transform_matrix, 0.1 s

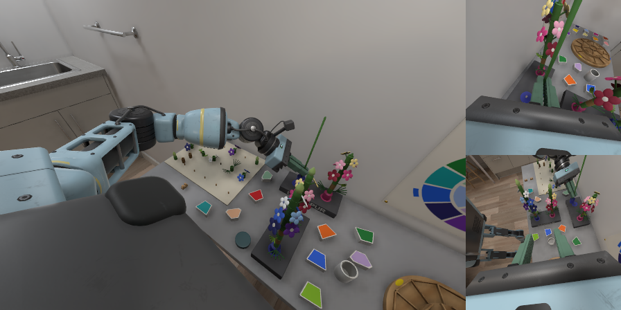R 462 -91 329, -8 67 -73, 99 12 0, 42. L 596 164 120, 36 -79 -50, -91 -41 0, 4. Base. Head 44 42. Camera 177 58 522, 53 52 -67, 70 -71 0
right matrix: -0.087 0.993 -0.085 0.462 0.730 0.121 0.673 -0.091 0.678 -0.003 -0.735 0.329; gripper: 0.042
left matrix: 0.202 -0.913 0.355 0.596 -0.459 -0.409 -0.789 0.164 0.865 -0.003 -0.501 0.120; gripper: 0.004
base: 0.000 0.000 0.000
head: 0.774 0.736

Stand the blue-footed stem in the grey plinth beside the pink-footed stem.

right matrix: -0.087 0.993 -0.085 0.463 0.729 0.122 0.674 -0.091 0.679 -0.004 -0.734 0.329
left matrix: 0.204 -0.912 0.355 0.613 -0.458 -0.409 -0.789 0.170 0.866 -0.002 -0.501 0.105; gripper: 0.000
